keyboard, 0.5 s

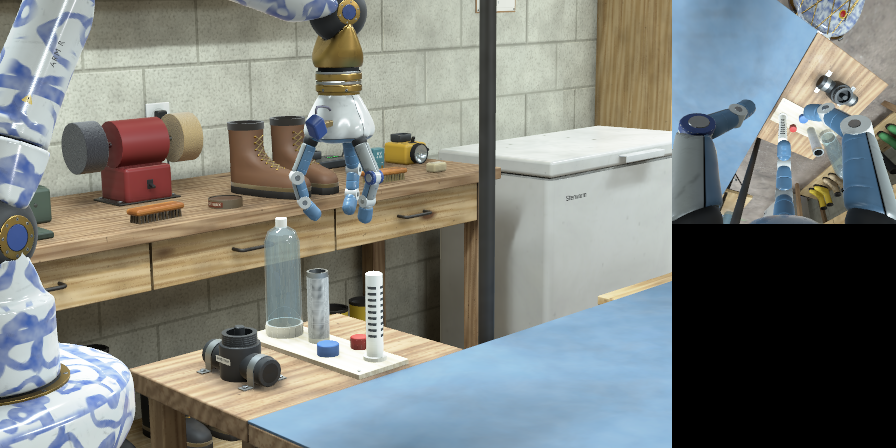R 1 258 1407, 0 100 -1, -66 0 75, 59, tips 0 -45 147, 29 17 147, -29 17 147. Base. Camera 515, 0 19 98, 100 2 0

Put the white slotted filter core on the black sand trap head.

> d34 f55 w94 x40 thumb 0 19 -5 index -18 -11 -9 middle 18 -11 -9
